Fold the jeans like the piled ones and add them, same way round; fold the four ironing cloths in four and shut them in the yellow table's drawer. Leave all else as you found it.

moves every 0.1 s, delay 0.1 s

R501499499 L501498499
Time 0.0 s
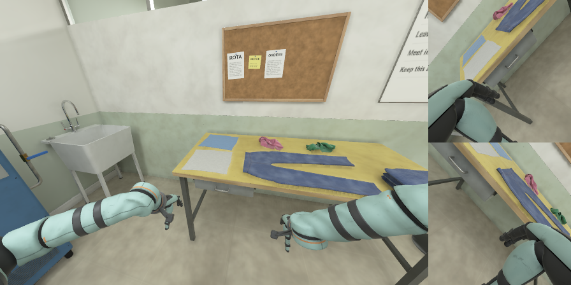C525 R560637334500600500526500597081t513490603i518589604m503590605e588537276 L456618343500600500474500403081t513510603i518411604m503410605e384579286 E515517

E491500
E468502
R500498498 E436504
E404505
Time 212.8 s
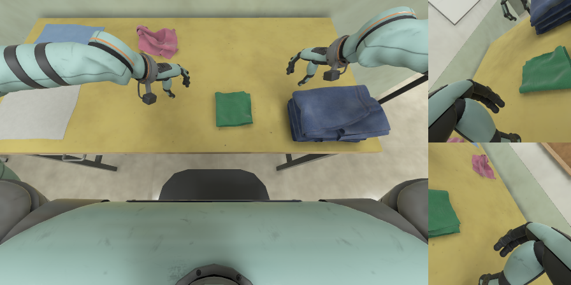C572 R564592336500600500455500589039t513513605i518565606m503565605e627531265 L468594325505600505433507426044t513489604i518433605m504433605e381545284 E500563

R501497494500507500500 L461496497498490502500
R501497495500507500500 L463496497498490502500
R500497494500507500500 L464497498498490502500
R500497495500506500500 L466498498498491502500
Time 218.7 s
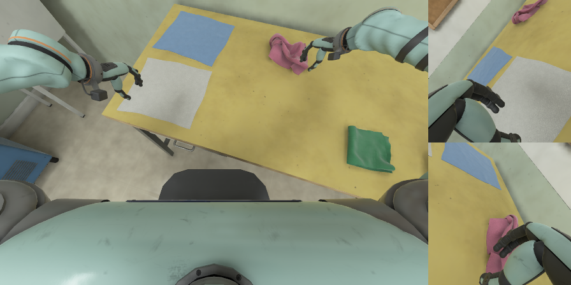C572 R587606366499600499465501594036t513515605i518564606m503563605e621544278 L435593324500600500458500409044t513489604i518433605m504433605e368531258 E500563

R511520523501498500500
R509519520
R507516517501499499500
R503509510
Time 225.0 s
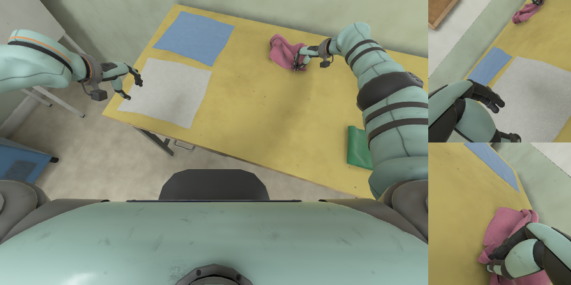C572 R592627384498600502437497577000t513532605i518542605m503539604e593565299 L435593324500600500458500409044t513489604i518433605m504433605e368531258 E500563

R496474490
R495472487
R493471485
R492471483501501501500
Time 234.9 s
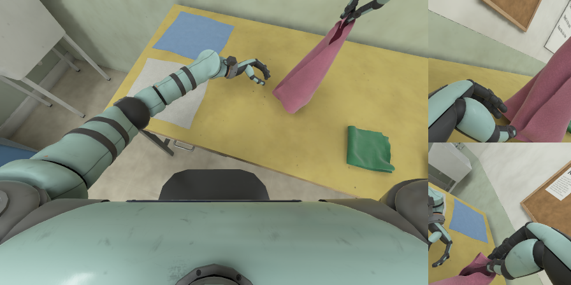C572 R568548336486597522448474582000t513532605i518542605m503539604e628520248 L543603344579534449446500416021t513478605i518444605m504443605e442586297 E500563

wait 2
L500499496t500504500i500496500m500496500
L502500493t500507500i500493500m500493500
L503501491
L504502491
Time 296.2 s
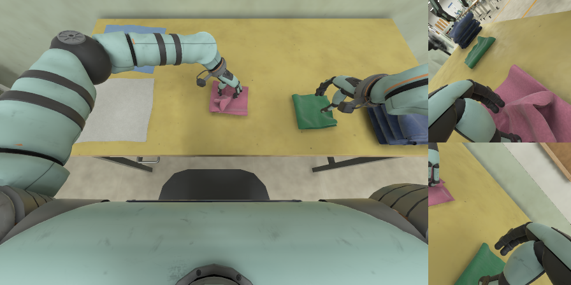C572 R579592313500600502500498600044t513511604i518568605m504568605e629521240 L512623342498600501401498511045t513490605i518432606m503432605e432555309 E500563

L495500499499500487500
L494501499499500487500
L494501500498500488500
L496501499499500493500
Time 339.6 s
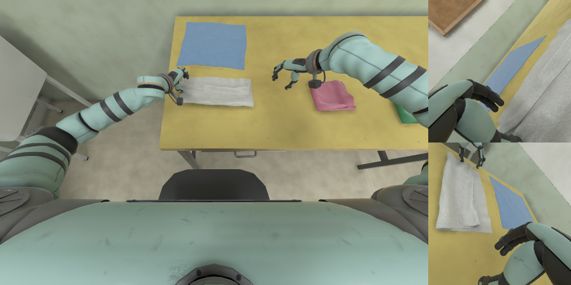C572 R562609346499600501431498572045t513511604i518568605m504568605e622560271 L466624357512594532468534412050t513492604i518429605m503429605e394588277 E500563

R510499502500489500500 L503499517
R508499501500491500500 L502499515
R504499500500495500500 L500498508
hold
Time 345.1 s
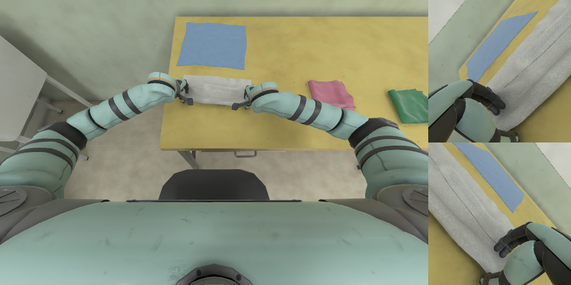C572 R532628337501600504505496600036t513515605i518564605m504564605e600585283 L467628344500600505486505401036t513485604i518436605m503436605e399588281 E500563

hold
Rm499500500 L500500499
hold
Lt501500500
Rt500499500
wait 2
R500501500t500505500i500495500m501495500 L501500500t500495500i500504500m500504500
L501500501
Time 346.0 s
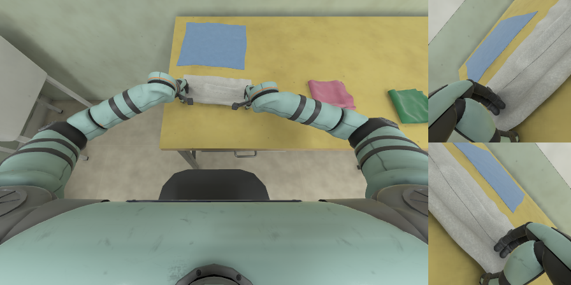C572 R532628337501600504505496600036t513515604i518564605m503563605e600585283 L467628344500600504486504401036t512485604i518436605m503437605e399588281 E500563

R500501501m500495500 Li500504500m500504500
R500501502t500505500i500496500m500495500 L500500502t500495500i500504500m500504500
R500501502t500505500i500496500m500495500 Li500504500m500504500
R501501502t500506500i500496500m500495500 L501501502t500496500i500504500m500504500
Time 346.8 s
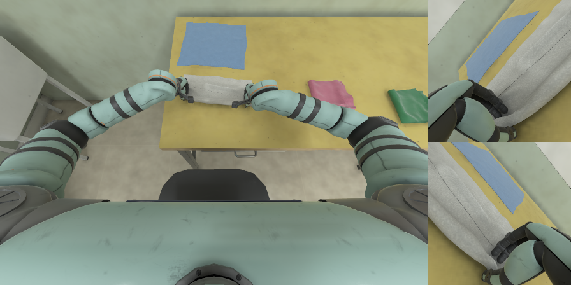C572 R532628339501600504505496600019t512521605i518553605m503552605e600585283 L467628346500600504486504401020t512479605i518446605m503446605e400588282 E500563

R500501501i500495500m500495500 L501500501i500504500m500504500
R500500501t500505500i500495500m500495500 L500501501t500494499i500504500m500504500
R500501501t500504500i500495500m500495500 L500501501t500493499i500504500m500504500
R500501501t500504500i500495500m500495500 L501500502i500505500m500504500
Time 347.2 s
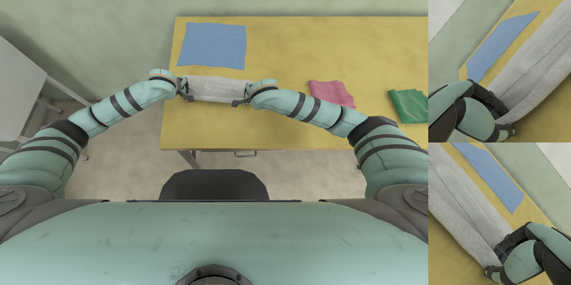C572 R532628340501600504505496600008t513526605i518548605m503547605e599585284 L467628347500600504486504401012t513476605i518451605m503451605e400588282 E500563

Rt500506500i500495500m500495500 Lt500494500i500505500m500504500
Rt500507500i500494500m500495500 Lt500494500i500505500m500504500
R500501499t500503500i500494499m500500499 L500501499t500498499i500506499m500504500
Rt500506498i500497499m500498499 Li500507499m500505500
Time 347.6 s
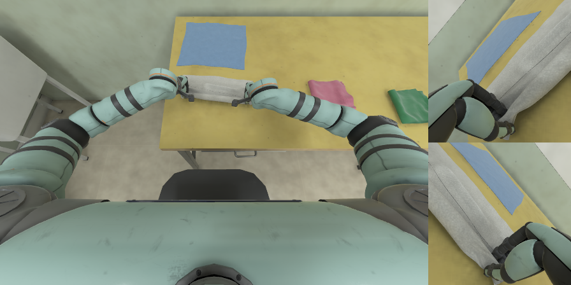C572 R532627340501600505505495600004t513527606i518543606m503544606e599585284 L468627347500600505486505401006t513473606i518454606m503454605e401588283 E500563

Rt501519494i499490496m501493497 Li500504499m500505500
Rt503531486i498482491m501489495 Li500502499m500505500
Rt505538480i497477487m501487493 Li499502499m500501500
Lt501483495i499510496m501503498
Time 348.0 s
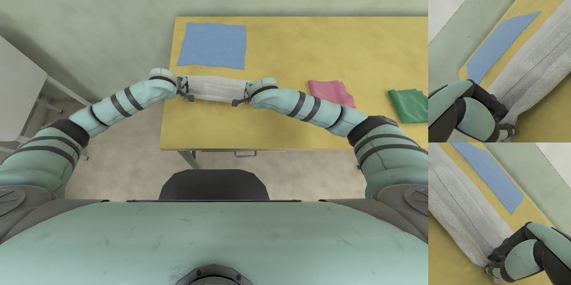C572 R532627340501600504505495600000t513529605i518542605m504543605e599585284 L468628347500600505486505401005t513476605i518457606m503459605e401588282 E500563

Rt504536480 Lt503471489i498517492m501507496
Rm501487493 Lt505463482i497523488m501510494
Lt505465482
Li497521488m501510494
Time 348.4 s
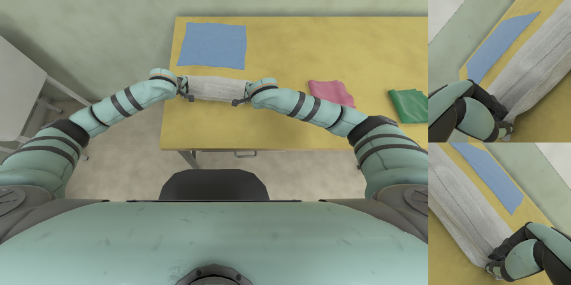C572 R532627340501600505505495600000t513531605i518542606m503542606e599585284 L468628347500600505486505401000t511471604i518460605m504459605e401588283 E500563

Ri497476486 Lt506466482i497521488m501511494
Rm502487493
Lt506465482i497522487m502511494
Lm501512494
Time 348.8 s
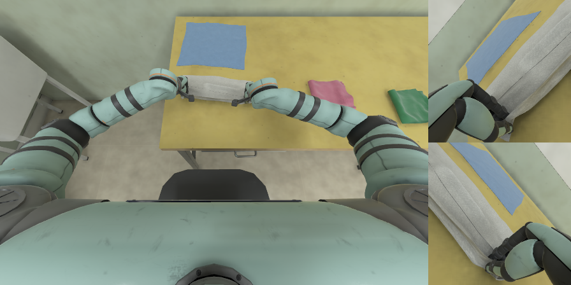C572 R532627340501600505505495600000t514531605i518542606m503542606e599585284 L468628347500600505486505401000t511471604i518460605m504459605e401588283 E500563

hold
Rm501487492
Lm501512493
hold
hold
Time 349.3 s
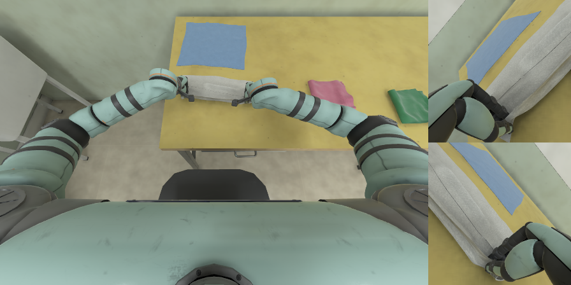C572 R532627340501600505505495600000t514531605i518542606m503542606e599585284 L468628347500600505486505401000t511471604i518460605m503460605e401588283 E500563

Lt506464481
R501500499 L499498500
R501492501 L499490501499499500500
R501482503499500500500 L499481502499498500500
R501475505 L499474502499498500500
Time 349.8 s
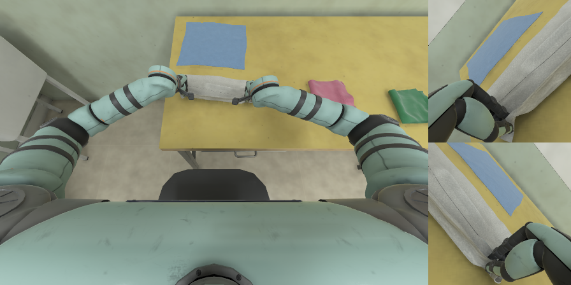C572 R532625340501600504505496600000t514531605i518543606m503541605e599584284 L468625347500600504487504401000t511471604i518460605m503460605e401587283 E500563

R501471505500499501500 L499471500499498500500
R501469505 L499468500500497500500
R501468505500499500500 L500467499500497500500
R501467505 L499467500500497500500
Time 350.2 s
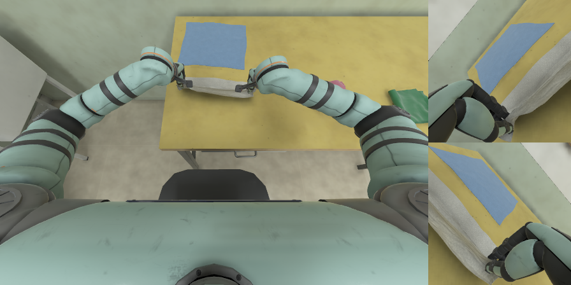C572 R533613343500600504504496600000t514531605i518543606m503541605e600579287 L467612348501600503491503400000t511471604i518460605m503460605e401583286 E500563

R501467505500499500500 L499467500500497500500
R501467505500499500500 L499467499500497500500
R501468505500499499500 L499468499500497500500
R501469504500499500500 L499469499
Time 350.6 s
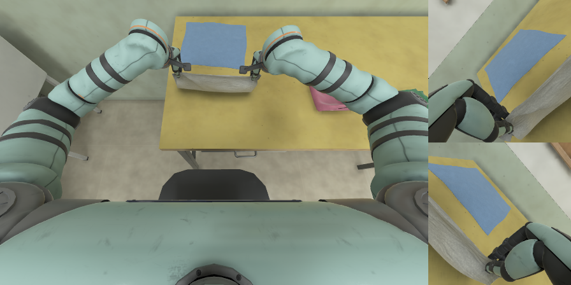C572 R533598346500600504503496600000t514531605i518543606m503541605e600572291 L467598348501600503496503400000t511471604i518460605m503460605e401577291 E500563

R501471503500499500500 L499471499500498500500
R501473503500499500500 L499474499500498500500
R501478502500499500500 L499478499500498500500
R500487501 L499487499
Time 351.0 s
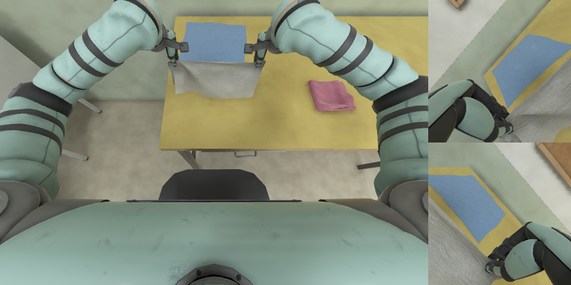C572 R533587347500600503501497600000t514531605i518543606m503541605e600564295 L467586348501600503499503400000t511471604i518460605m503460605e402569295 E500563

hold
hold
hold
hold
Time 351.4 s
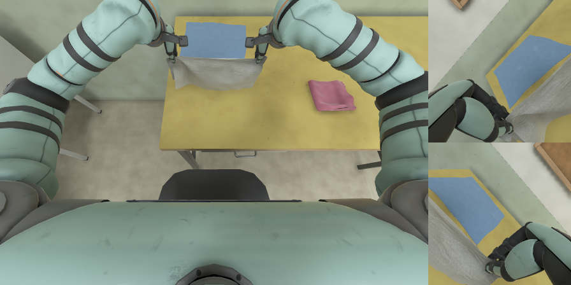C572 R533585348500600503501497600000t514531605i518543606m503541605e600562295 L467584348501600503500503400000t511471604i518460605m503460605e402567296 E500563

hold
hold
hold
hold
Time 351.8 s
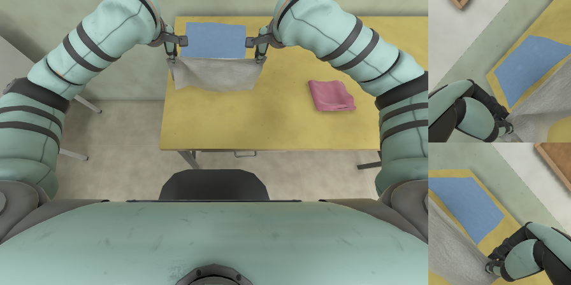C572 R533585348500600503501497600000t514531605i518543606m503541605e600562295 L467584348501600503500503400000t511471604i518460605m503460605e402567296 E500563

hold
hold
hold
hold
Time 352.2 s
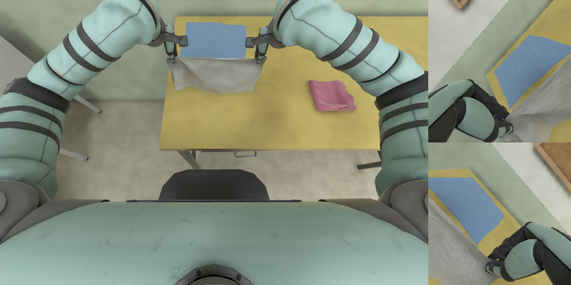C572 R533585348500600503501497600000t514531605i518543606m503541605e600562295 L467584348501600503500503400000t511471604i518460605m503460605e402567296 E500563

hold
hold
hold
hold
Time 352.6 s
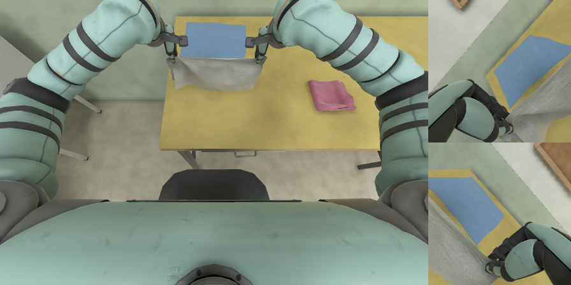C572 R533585348500600503501497600000t514531605i518543606m503541605e600562295 L467584348501600503500503400000t511471604i518460605m503460605e402567296 E500563

hold
hold
hold
hold
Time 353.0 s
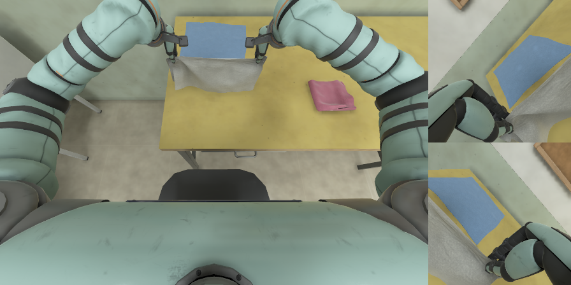C572 R533585348500600503501497600000t514531605i518543606m503541605e600562295 L467584348501600503500503400000t511471604i518460605m503460605e402567296 E500563

hold
hold
hold
hold
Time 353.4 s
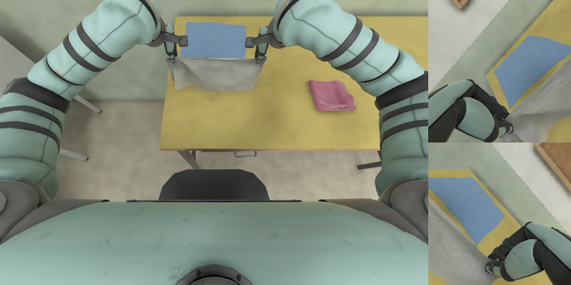C572 R533585348500600503501497600000t514531605i518543606m503541605e600562295 L467584348501600503500503400000t511471604i518460605m503460605e402567296 E500563

hold
R501502505 L500502505
R500504512 L500504512
R500507515501500500500 L500507515501500500500
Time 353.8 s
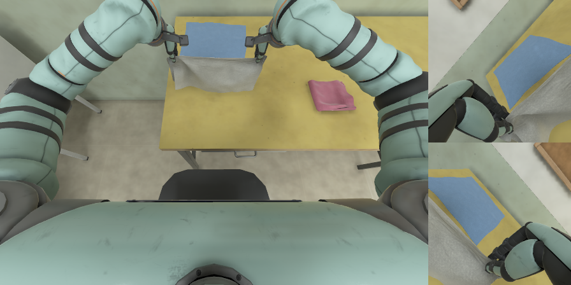C572 R533585350500600503501497600000t514531605i518543606m503541605e599562296 L467585350501600503500503400000t511471604i518460605m503460605e402567296 E500563

R500509515502500500500 L500509515502500500500
R500513510503500500500 L500513511503500500500
R500517505504500500500 L500517505504500500500
R500519497504500500500 L500519496504500500500
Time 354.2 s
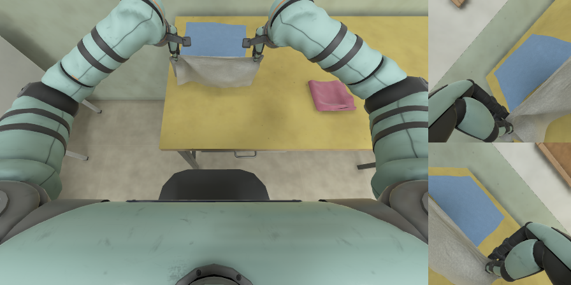C572 R533590355500600506501494600000t514531605i518543606m503541605e597566296 L467590356501600506500506400000t511471604i518460605m503460605e404570296 E500563

R500520489505500500500 L500520489505500500500
R500520485506500500500 L499520485506500500500
R500519483506500500500 L499519483506500500500
R500518481507500499500 L500518482507500500500
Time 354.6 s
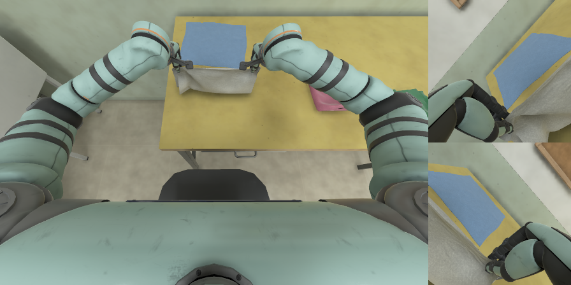C572 R533600352500599514501486599000t514531605i518543606m503541605e599573291 L467599352501599514500514401000t511471604i518460605m503460605e402577291 E500563

R500517480508500499500 L500517480508500500500
R500516479509500500500 L499516479509500500500
R500516478509500500500e508514483 L499516478509500500500
R500515478509500500500 L500515478509500500500
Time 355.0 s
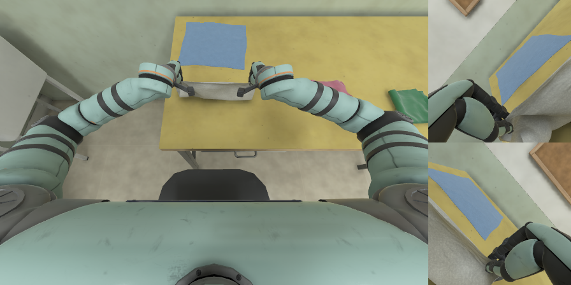C572 R533608343500596526501474596000t514531605i518543606m503541605e602580284 L467607344501596526500526404000t511471604i518460605m503460605e399585283 E500563

R500515479509500500500 L500515479509500500500
R500515480509500500500 L500516480509500500500e493510483
R500515480509500500500 L500515480509500501500
R500514481509500500500 L499514481509500501500
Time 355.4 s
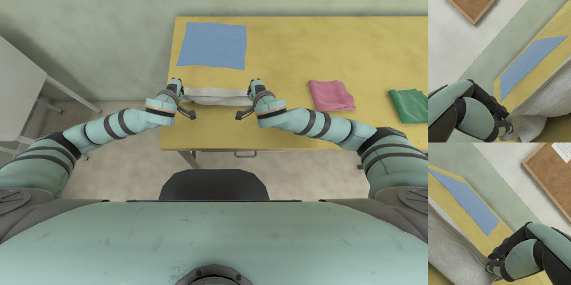C572 R533615335500592540501460592000t514532605i518543606m503541605e605587276 L467614335500592540500540408000t511471604i518460605m503459605e396591275 E500563

R500513482508500500500 L499513482508500500500
R500513482508500500500 L499512483508500500500
R500512483508500500500e502507488 L500512483508500500500
R500510485507500499500 L500511484507500500500
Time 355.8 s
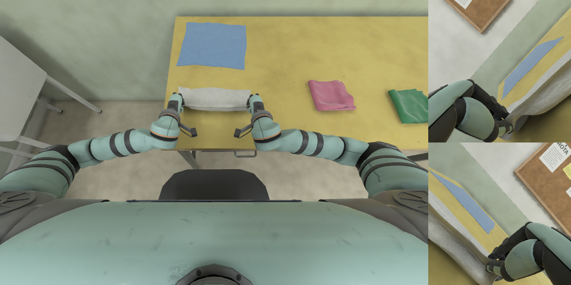C572 R533621327500586551501449586000t514532605i518543606m503541605e606593269 L467620328500586551500551414000t511471604i518460605m503459605e394596267 E500563

R501509487506500499500 L500508487506500500500
R501505492 L500504492
R500500497
hold
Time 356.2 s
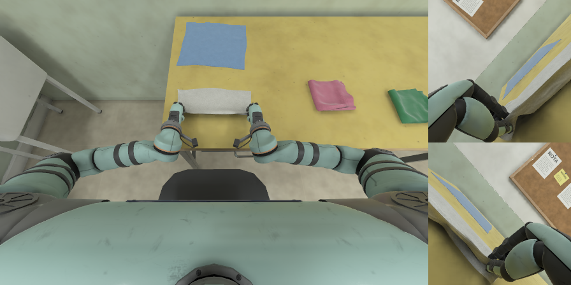C572 R533624324500582557500443582000t514532605i518543606m503541605e606595265 L467624324500582557500557418000t511471604i518460605m503459605e394598262 E500563

L499499500
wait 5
R500499499
hold
hold
hold
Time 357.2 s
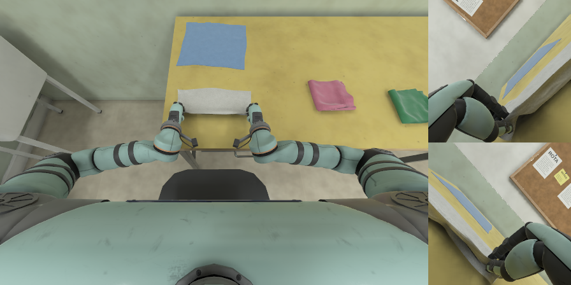C572 R533624323500582557500443582000t514532605i518543606m503541605e606595265 L467624324500583557500557417000t511471604i518460605m503459605e394598262 E500563

R500499496501500500500 L500500495501500500500
R500499493 L499500492e498499498
R500500491 L499500491e498499498
R500500491 L499501492e499501497
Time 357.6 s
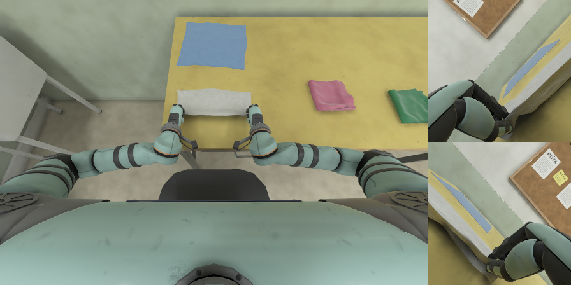C572 R533624322500582557500443582000t514532605i518543606m503541605e606596264 L467624322500582557500557418000t511471604i518460605m503459605e393598261 E500563

L500500494
hold
hold
hold
Rt504534481i497475486m502488493 Lt506466483
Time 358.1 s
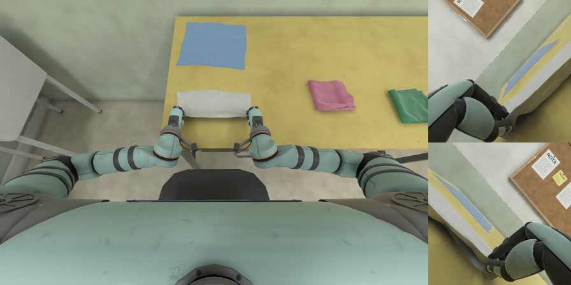C572 R533624320500582557500443582000t514532605i518543606m503541605e606596263 L467625320500582557500557418000t511471604i518460605m503459605e393599260 E500563

R501498499t502524488i498484492m501495496 L500498500t504475489i498513493m501505496
Rt500503498i500504500m501509500 L500497500t502495498i500494500m500490500
R500498499t499488500i500516499m500520501 Lt502510500i500482501m500484500
R500497499t499484500i500518499m501518500 L499497499t502513500i500479500
R500497500t499483501i499516499m501514500 Lt501515501i499481499m500485500
